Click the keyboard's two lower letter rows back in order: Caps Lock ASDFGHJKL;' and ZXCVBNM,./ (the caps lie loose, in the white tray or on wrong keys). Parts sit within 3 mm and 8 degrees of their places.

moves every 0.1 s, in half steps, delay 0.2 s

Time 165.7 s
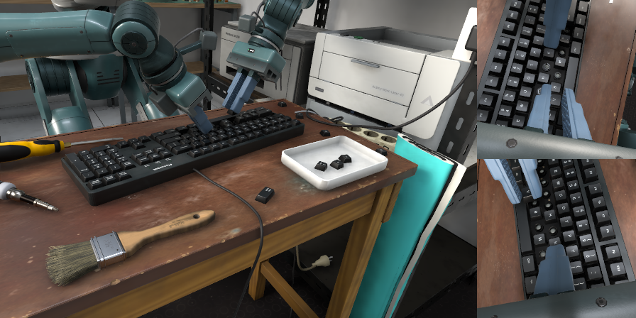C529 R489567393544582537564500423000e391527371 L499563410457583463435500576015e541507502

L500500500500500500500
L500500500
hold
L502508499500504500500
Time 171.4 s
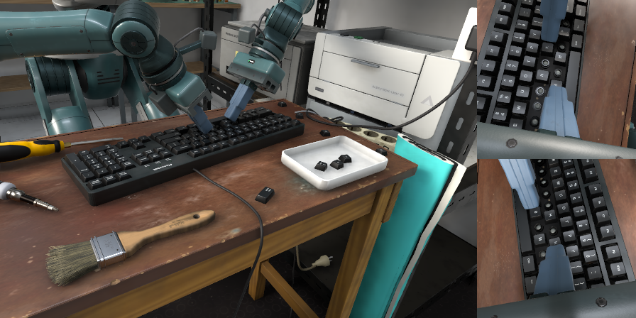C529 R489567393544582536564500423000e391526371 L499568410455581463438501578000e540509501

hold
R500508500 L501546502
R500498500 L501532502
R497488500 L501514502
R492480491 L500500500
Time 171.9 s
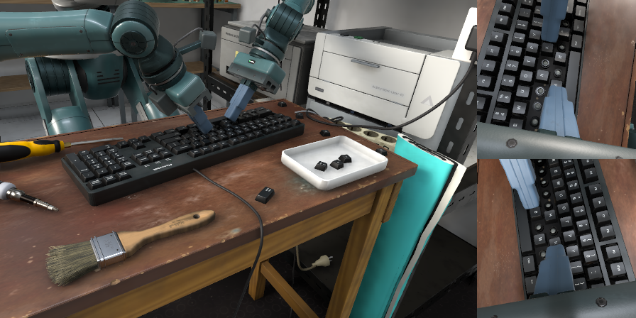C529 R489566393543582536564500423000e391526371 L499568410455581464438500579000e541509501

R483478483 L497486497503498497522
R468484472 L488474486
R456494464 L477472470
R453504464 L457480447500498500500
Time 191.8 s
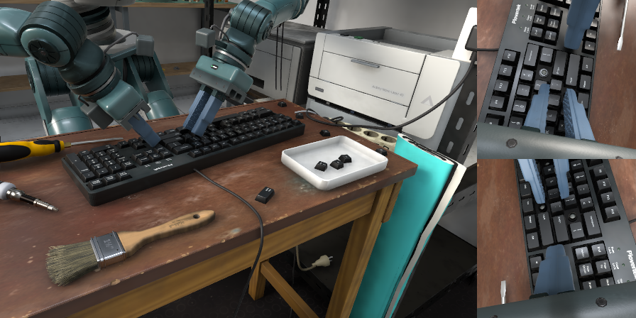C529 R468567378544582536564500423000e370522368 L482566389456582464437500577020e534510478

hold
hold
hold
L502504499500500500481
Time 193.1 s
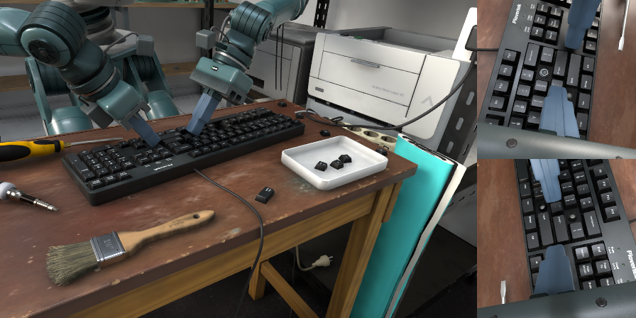C529 R468567378544582536564500423000e370522368 L482567389455581462437501577000e533512479

hold
R500496500 L501532502
R499482498501500502522 L500516500
R490470488500500500500 L498502501
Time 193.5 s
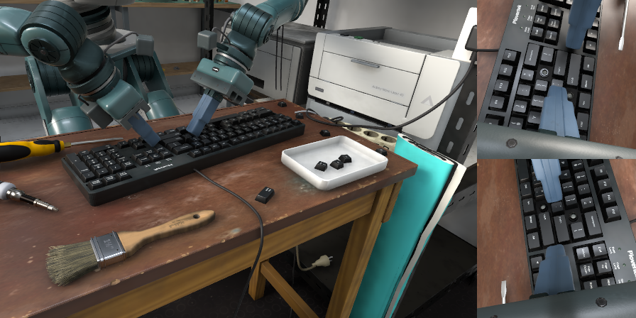C529 R468567379544582536564500423000e370522368 L482567389455581462437501577000e533512479

R475468480497500500500 L497488500
R449474465495500497500 L488478492
R430482452493500495500 L473476481
R428494449495500494500 L456486467e481486456
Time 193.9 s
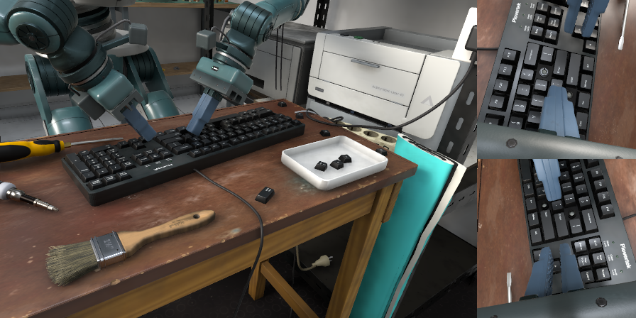C529 R462561374544583534564498423022e363518367 L481565389456582464437500577000e533511477

R438500455496500495500 L441494456500498500500e469490442
R456510469497500497500 L430498449e457500437
R473516481 L430502449500498500500
R488512492 L441506456
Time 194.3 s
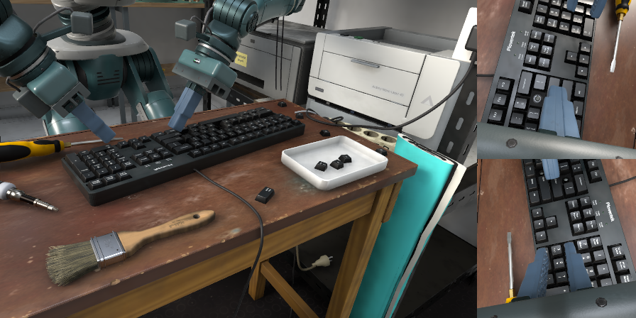C529 R449560365547582531563493423022e351512369 L471563381456582464436500577000e527509466

R497504497 L452508465
L468512478
L480518486
L492522494
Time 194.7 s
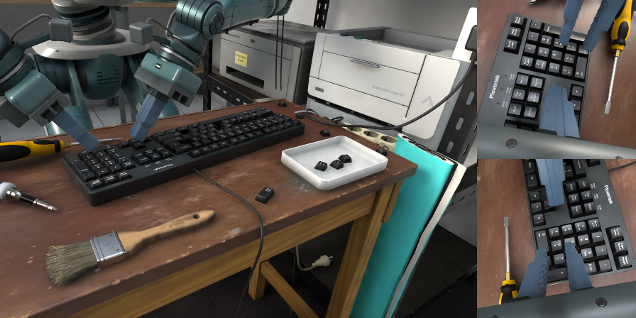C529 R447562364547582531564493423022e350512370 L459565372457583464436500577000e518510457

L499524498
L502528499
L500532500
L501534502
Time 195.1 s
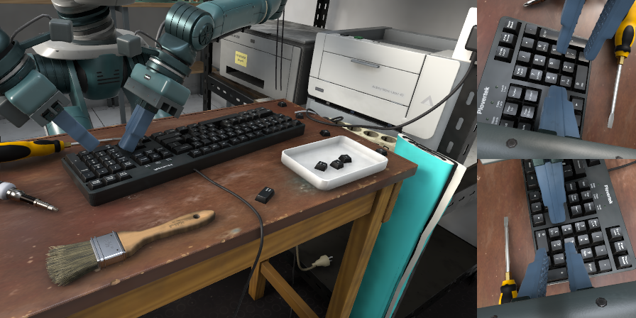C529 R447562364547582531564493423022e350512370 L457568371456582463436500577000e517512457

R500504497500500500500
hold
hold
hold
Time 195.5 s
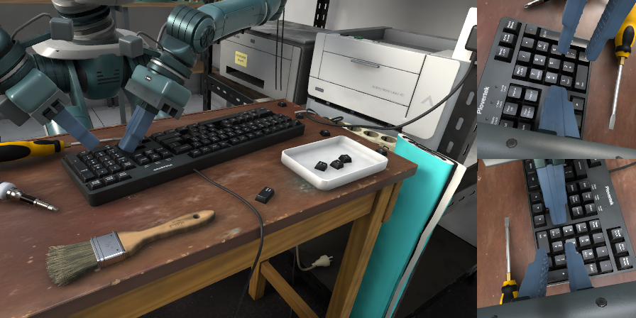C529 R447562364547582531564492423022e350512370 L457568371456581462436501577000e517513457

hold
hold
R500504494
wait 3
R502516499
R503528497
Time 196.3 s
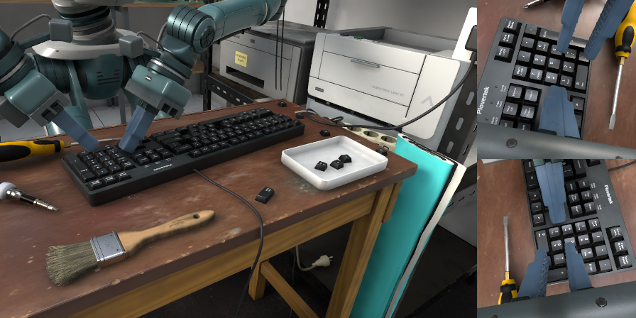C529 R447562364547583531564492423022e350512370 L457568371456581462436501577000e517513457

R503530497
R502522499
R500512497
hold
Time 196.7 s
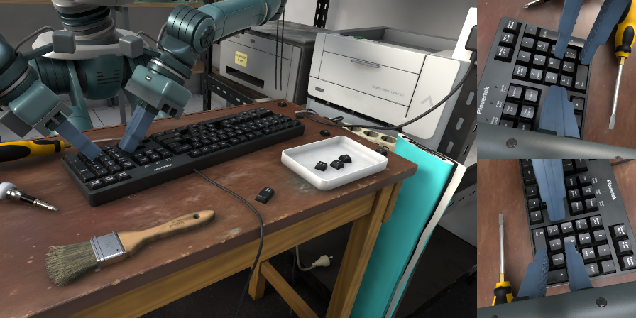C529 R447567364547582531564492423022e351514370 L457568371456581462436501577000e517513457

hold
R499508498500500500497
hold
hold
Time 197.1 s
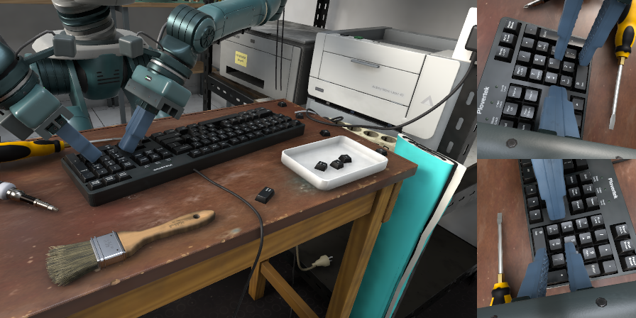C529 R447567364548582531564492423019e350514370 L457568371456581462436501577000e517513457

hold
R500506497
R500502497
hold
hold
R500502497501500502496
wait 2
R500504497500500500496
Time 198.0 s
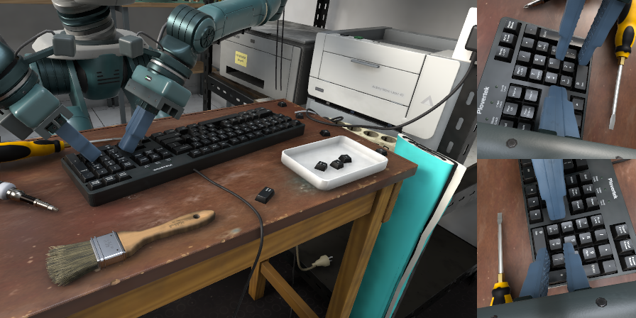C529 R447567364547582531564492423015e351514370 L457568371456581462436501577000e517513457

hold
hold
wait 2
R500502497500500500490
R500500497
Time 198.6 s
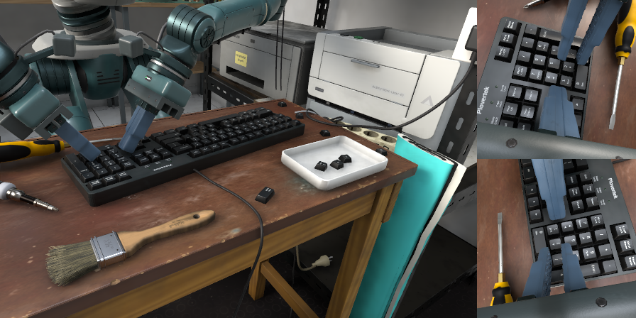C529 R447567364547582531564492423014e351514370 L457568371456581462436501577000e517513457

R500498497
R502496499
R502496499499500498500
R502494499
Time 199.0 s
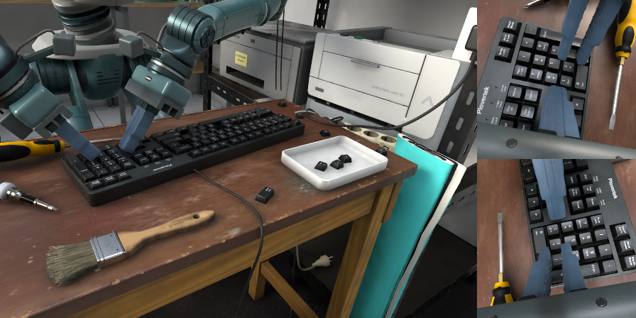C529 R447567364547583531564492423014e351514370 L457568371456581462436501577000e517513457

hold
hold
R500498497 L501538502
R499504498 L501542502
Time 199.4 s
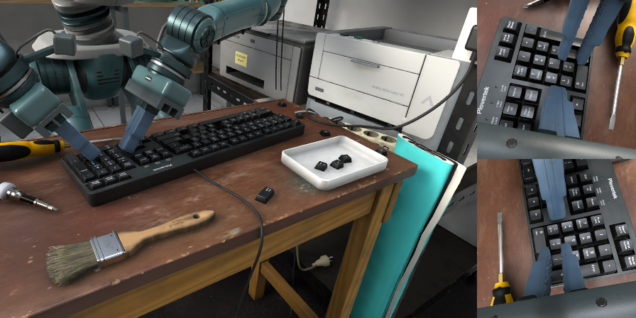C529 R447566364548583530564491423014e350514370 L457568371456581462436500577000e517513457

R496512501
R494508505
R492506506
R492506509
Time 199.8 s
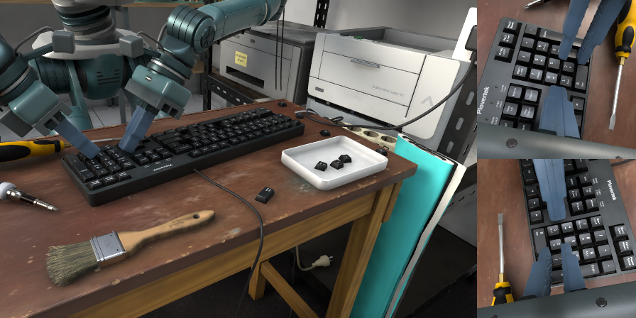C529 R447566364549582530563490423014e349513371 L457568371455581462436501577000e517513457

hold
R491508508
hold
hold
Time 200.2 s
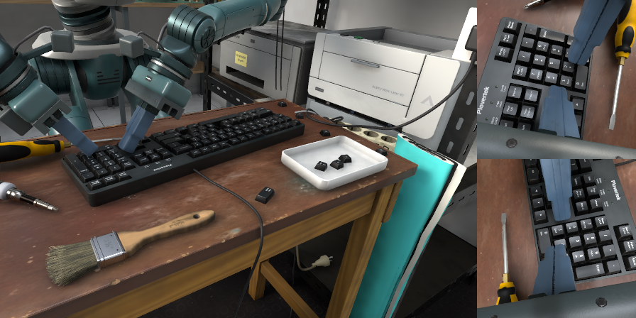C529 R446566365549582529563490423000e348513371 L457568371455581462436501577000e517513457

hold
L500504497500500500500
hold
hold
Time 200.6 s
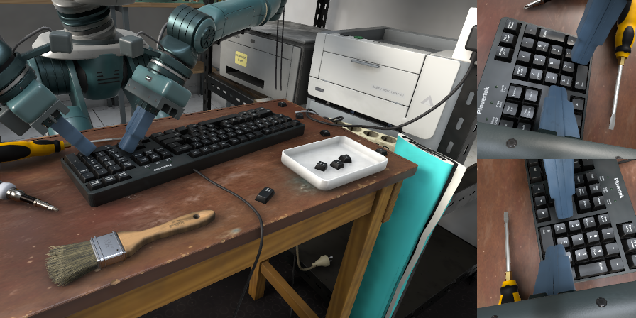C529 R446567365548582530564491423000e348513371 L457568371455581462436501577000e517513457

L500504500
R500502500
hold
L500502500
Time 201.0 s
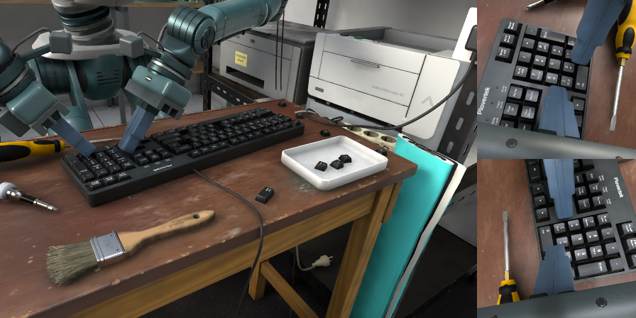C529 R446567365548582530564491423000e348513371 L457568371455581462436501577000e517513457

R500498500 L500492500
R500492500500500500522 L500482500
R503482497 L503478500503500497500
R505480493 L503484500506498498500
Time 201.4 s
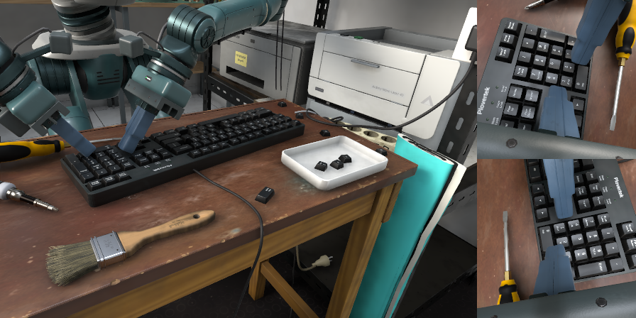C529 R446566365548582530564491423000e348512371 L457567370455581462436501577000e517512457

R506490492 L500500500504498499500
R508502491 L500514500502500499500
R506506495501500502500 L500524500
L502526499
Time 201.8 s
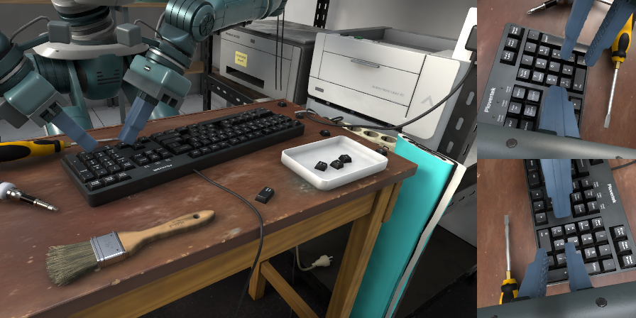C529 R447563364548582530564491423022e349512370 L458565371457583464435499576000e517511456

L501530502
L501530502
L501534502
hold
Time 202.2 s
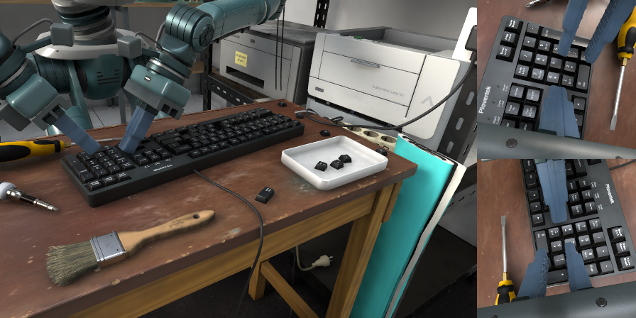C529 R447563364547583531564492423022e350513370 L458568370456582462435500576000e516512457

R500504497
hold
R500504497503498500500
R500510494507492505500
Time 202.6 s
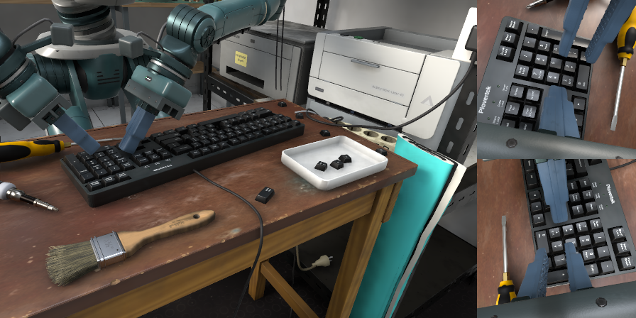C529 R447564364547583531564492423022e350513370 L458568370456581462435500576000e516513457

R502518493512488511500
R502518496
R500514497
R500510497
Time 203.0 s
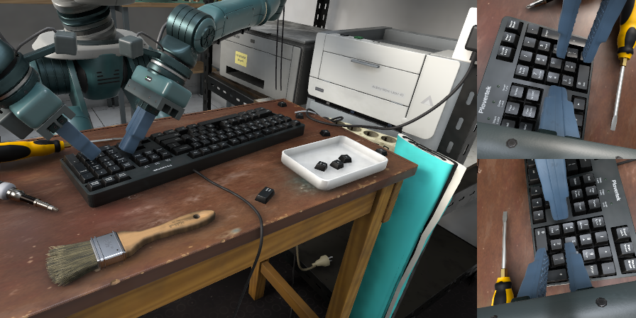C529 R447566363542583538568499427022e355515369 L458568370456581462435500576000e516513457

R500506497501500502500
R502506499501500502496
hold
hold
